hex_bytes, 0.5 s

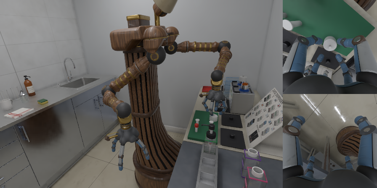R -125 639 722, 0 100 0, 37 0 93, 195, tips 0 -110 179, 109 0 179, 0 109 179, -109 0 179. L 507 598 1065, 0 100 0, -76 0 65, 72, tips 0 45 179, 46 0 179, 0 -46 179, -45 0 179. Base. Camera 695, -3 36 93, 100 9 0

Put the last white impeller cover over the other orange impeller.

800800800800800800000800800800800800800800800800800800800800802833800800800A21800800800800800800800800800800800800800800800
